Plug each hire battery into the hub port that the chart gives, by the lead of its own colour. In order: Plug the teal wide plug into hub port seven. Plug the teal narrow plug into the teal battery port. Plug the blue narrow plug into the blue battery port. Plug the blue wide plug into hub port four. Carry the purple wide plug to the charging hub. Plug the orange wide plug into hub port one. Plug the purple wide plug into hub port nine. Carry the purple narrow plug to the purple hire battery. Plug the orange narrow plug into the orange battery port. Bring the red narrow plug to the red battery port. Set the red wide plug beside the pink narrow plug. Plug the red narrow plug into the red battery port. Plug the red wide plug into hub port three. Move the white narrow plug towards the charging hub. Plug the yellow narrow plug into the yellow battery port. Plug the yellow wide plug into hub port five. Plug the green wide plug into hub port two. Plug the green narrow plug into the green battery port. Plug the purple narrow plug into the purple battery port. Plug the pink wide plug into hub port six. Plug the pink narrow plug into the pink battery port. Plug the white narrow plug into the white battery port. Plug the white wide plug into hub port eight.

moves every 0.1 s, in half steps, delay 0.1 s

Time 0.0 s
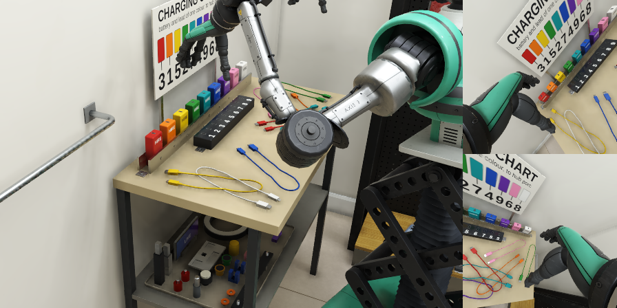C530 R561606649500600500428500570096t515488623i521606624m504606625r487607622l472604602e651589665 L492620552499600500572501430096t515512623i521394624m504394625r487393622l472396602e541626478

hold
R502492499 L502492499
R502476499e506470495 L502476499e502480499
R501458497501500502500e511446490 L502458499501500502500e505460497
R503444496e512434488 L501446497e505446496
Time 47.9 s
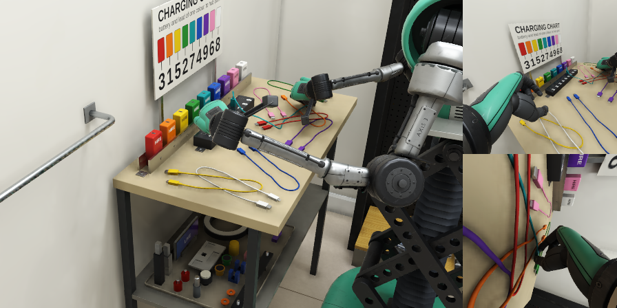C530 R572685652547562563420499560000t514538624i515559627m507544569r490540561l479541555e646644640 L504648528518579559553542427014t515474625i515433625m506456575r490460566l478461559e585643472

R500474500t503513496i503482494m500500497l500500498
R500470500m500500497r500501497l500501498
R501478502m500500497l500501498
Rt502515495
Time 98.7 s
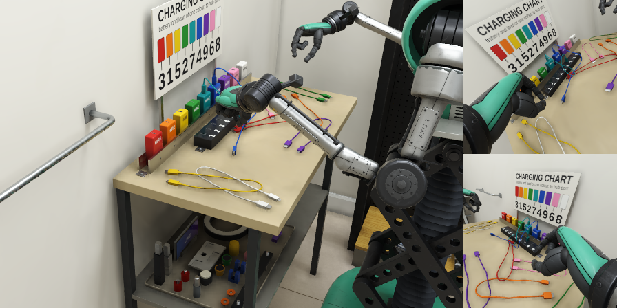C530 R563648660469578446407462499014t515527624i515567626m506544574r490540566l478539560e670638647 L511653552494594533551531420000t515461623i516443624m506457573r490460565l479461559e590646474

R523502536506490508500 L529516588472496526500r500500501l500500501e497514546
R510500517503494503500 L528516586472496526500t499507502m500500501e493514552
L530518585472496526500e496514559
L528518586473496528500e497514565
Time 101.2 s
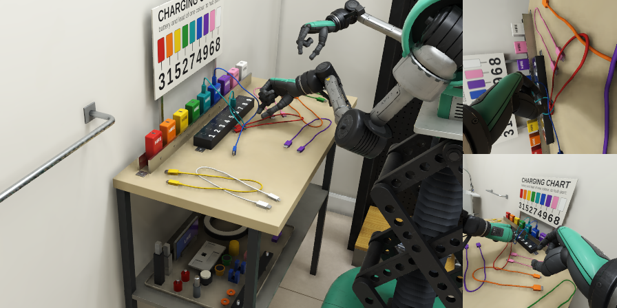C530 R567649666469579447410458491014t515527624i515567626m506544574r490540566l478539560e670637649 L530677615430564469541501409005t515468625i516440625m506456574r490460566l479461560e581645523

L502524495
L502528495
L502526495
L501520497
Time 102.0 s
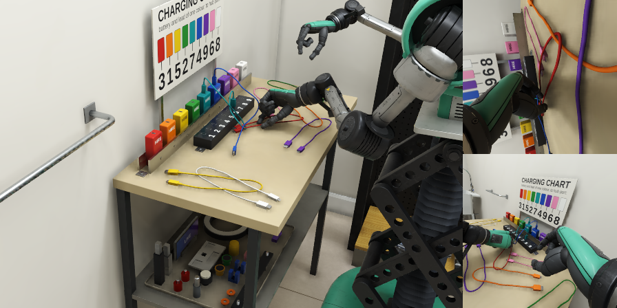C530 R567649666469579447410458491014t515527624i515567626m506544574r490540566l478539560e670637649 L531686614430564469541500409005t515468625i516440625m506456574r490460566l479461560e582646523

L500504500
hold
Lt501499499
Li500499500
Lt501495500i500501501
Li500503500
Li500504500
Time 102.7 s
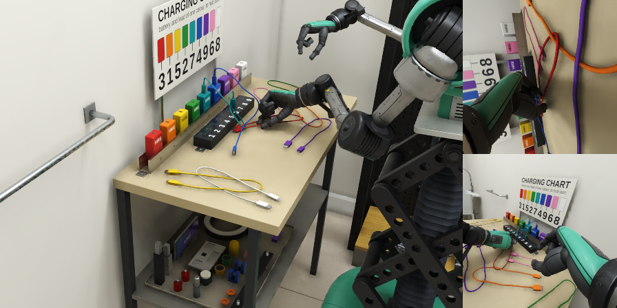C530 R567649666469579447410458491014t515527624i515567626m506544574r490540566l478539560e670637649 L531686614429564469541501409003t515467624i516440625m506456574r490460566l479461560e582646523

Lt501495500i501506500
Lt501494500
Lt500494500i501507500
Lt500494500i501508499
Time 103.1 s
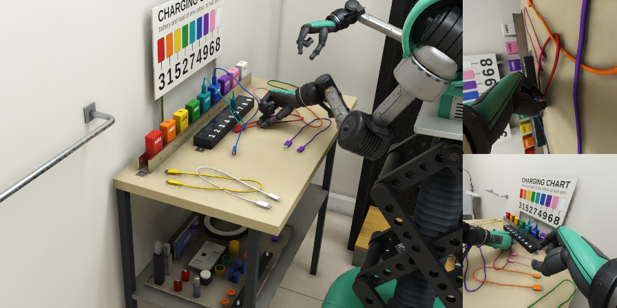C530 R567649666469579447410458491014t515527624i515567626m506544574r490540566l478539560e670637649 L531686614429564469541501409000t515462625i516442626m506457574r490460566l479461560e582646523

Lt500494499i501508498
Lt500494499
Lt501490496i502511496m500500499r500500499l500500499
Lt501484494i503517494m500500497r500500497l500500497
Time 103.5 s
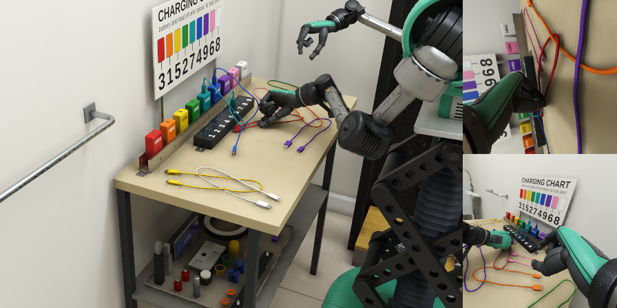C530 R567649666469579447410458491014t515527624i515567626m506544574r490540566l478539560e670637649 L531686614429564469541501409000t515460626i516445626m506457574r490460566l479461560e582646523

Lt502479491i504522491l501500497
L501502497m500500497r500500497
L501496497m500500497r500500497l501499498
L499488498m500500497l501500498
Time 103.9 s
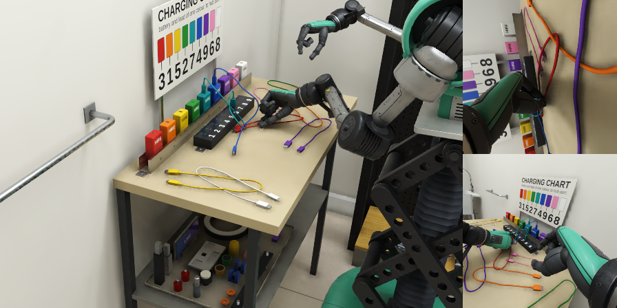C530 R567649666469579447410458491014t515527624i515567626m506544574r490540566l478539560e670637649 L531686614429564469541501409000t515459625i516446626m506456571r490460563l479461557e582646523

L497480499t501482493i503519492m500500497r500500497l500500498
L500478500t501487496i502514495m500500497l500500498
L500474500t499489497i499512496m500500497r500499497l500500498
L500472500t497489496m500500497l500499498
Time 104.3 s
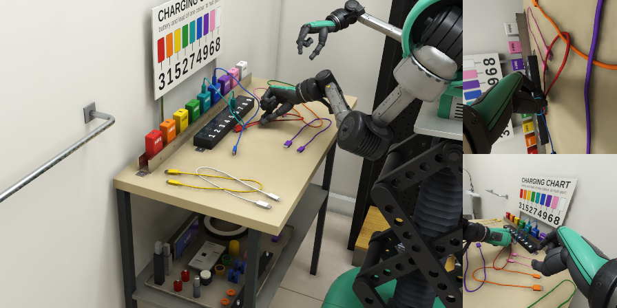C530 R567649666469579447410458491014t515527624i515567626m506544574r490540566l478539560e670637649 L531682614430564469541500409000t517460625i519445627m506456567r490460559l479460554e582646522

L500480500i501513496m500499498
L500492500m500499498r499499499
Ll500499499
Lr500499499
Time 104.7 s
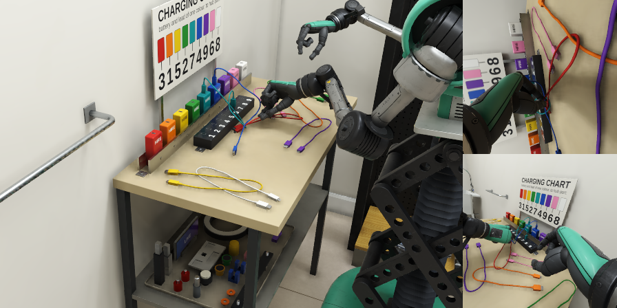C530 R567649666469579447410458491014t515527624i515567626m506544574r490540566l478539560e670637649 L531679614430564469541500409000t515461625i516446626m506455564r490459557l478459552e581646522

Lr500499499
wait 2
L508496503
L515494504
L524490509500498500500e501496513
L530488513500496500500e495492518
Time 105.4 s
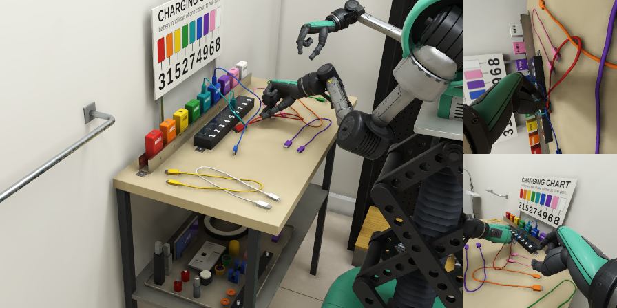C530 R567649666469579447410458491014t515527624i515567626m506544574r490540566l478539560e670637649 L532678614430564469541500409000t515461625i516446626m506455563r490458556l478459551e582646523

L533486514500494500500e489488520
L534486511499494498500e488486521
L533480505499488498500e489486525
L531474497500482500500t501487496i502512496e490484526
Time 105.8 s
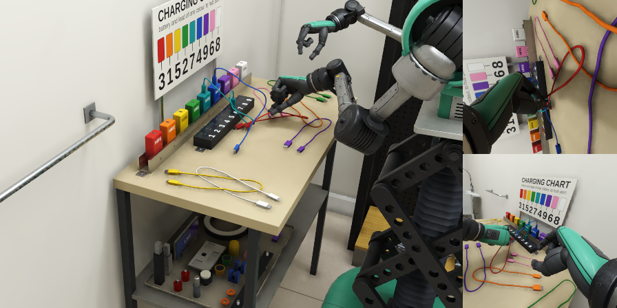C530 R567649666469579447410458491014t515527624i515567626m506544574r490540566l478539560e670637649 L539676617431564466544500410000t515461625i516446626m506455563r490458556l478459551e580644527

L529472491500478500500e493484527
L522472486500474500500e493482527
L510480474497472499500t501488496i502512496e487484519
L499486463497470499500e483486510
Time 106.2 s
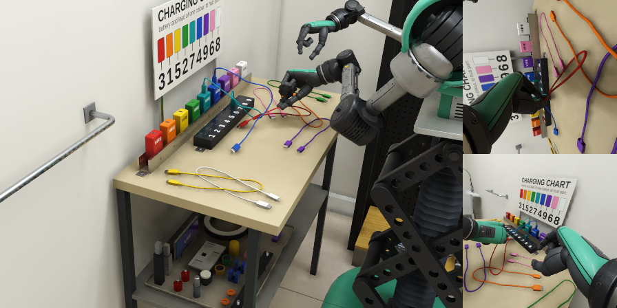C530 R567649666469579447410458491014t515527624i515567626m506544574r490540566l478539560e670637649 L545670615437564456557500418000t515460625i516446626m506455563r490458556l478459551e578640532

L490492454500470500500e478486501
L486494454500470500500t501487496i502513496e479486497
L487496462500476500500t501488496i502512496r500499500e483488497
L492498473498482501500e487492500
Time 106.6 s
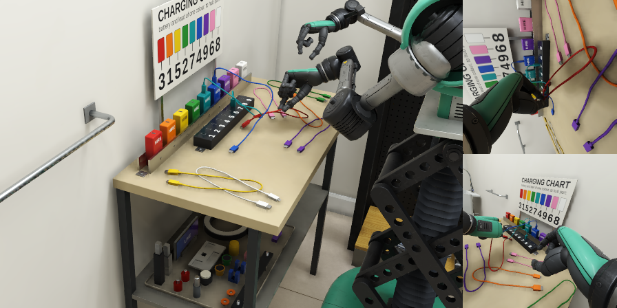C530 R567649666469579447410458491014t515527624i515567626m506544574r490540566l478539560e670637649 L544668606448564444573500432000t515460625i516446626m506455563r490458556l478459551e574637532

L496498486498490501500
hold
hold
hold
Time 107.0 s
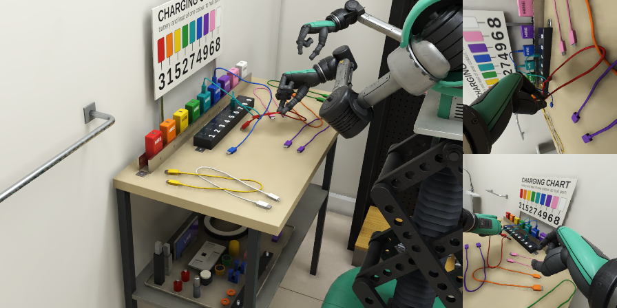C530 R567649666469579447410458491014t515527624i515567626m506544574r490540566l478539560e670637649 L543668602453564439579500439000t515461625i516447626m506455563r490457557l478459551e572636532

hold
hold
hold
hold
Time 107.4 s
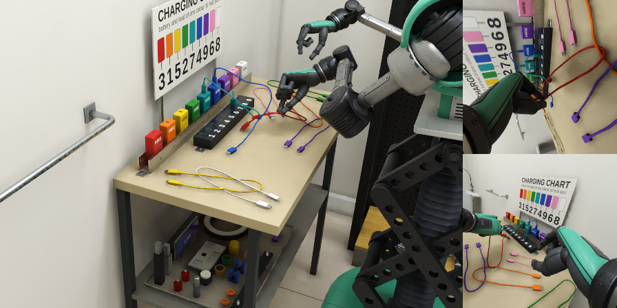C530 R567649666469579447410458491014t515527624i515567626m506544574r490540566l478539560e670637649 L543668602453564439579500439000t515461625i516447626m506455563r490457557l478459551e572636532

hold
hold
hold
L508500499502504499500
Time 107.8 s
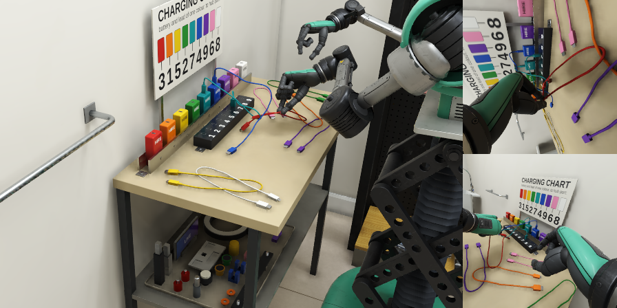C530 R567649666469579447410458491014t515527624i515567626m506544574r490540566l478539560e670637649 L543668602453564439579500439000t515461625i516447626m506455563r490457557l478459551e572636532

L516502497502508499500e491498491
L525506497500512500500
L531506497500516500500
L538508496499518498500
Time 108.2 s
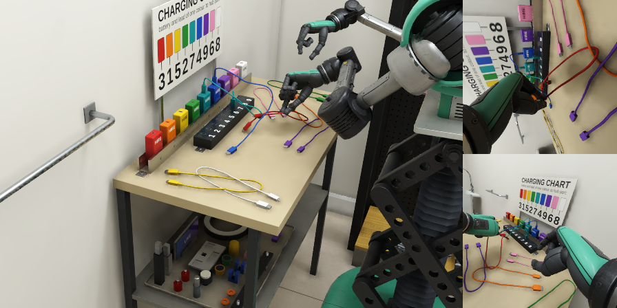C530 R567649666469579447410458491014t515527624i515567626m506544574r490540566l478539560e670637649 L546669602450564442576500435000t515461625i516447626m506455563r490457557l478459551e571636531

L538504496500518500500
L535500495500514500500
L532494494
L532488492
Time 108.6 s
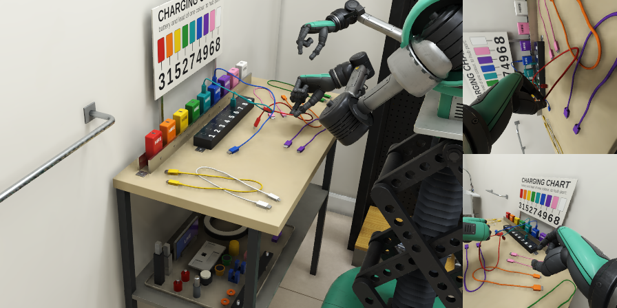C530 R567649666469579447410458491014t515527624i515567626m506544574r490540566l478539560e670637649 L553670601443564449567500426000t515461625i516447626m506455563r490457557l478459551e572639527

L532486492
L525486493
L517490494
hold
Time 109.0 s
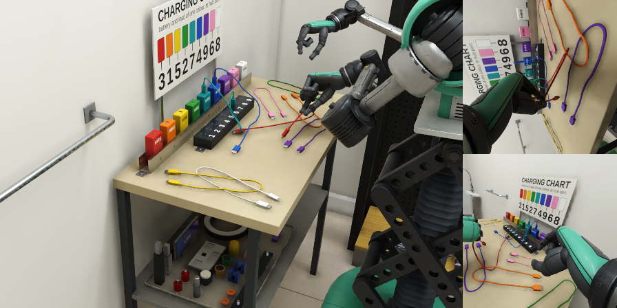C530 R567649666469579447410458491014t515527624i515567626m506544574r490540566l478539560e670637649 L560667600443564449566500425000t515461625i516447626m506455563r490457557l478459551e573639527

L502498499500502500500
hold
hold
hold
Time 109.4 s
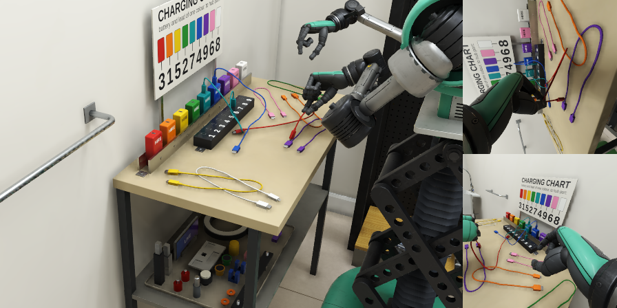C530 R567649666469579447410458491014t515527624i515567626m506544574r490540566l478539560e670637649 L561667599442564450566500425000t515461625i516447626m506455563r490457557l478459551e573640527

hold
hold
hold
hold
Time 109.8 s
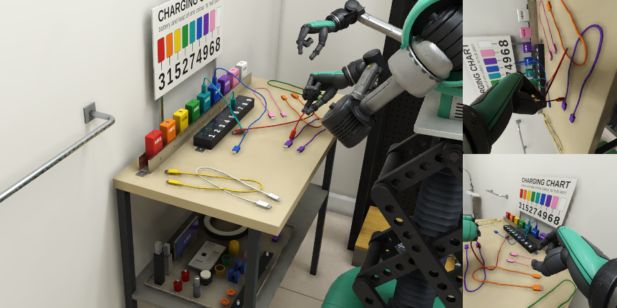C530 R567649666469579447410458491014t515527624i515567626m506544574r490540566l478539560e670637649 L560667599442564450566500425000t515461625i516447626m506455563r490457557l478459551e573640527

hold
hold
L488496499500496500500
L472492495500492500500
L452488491500486500500
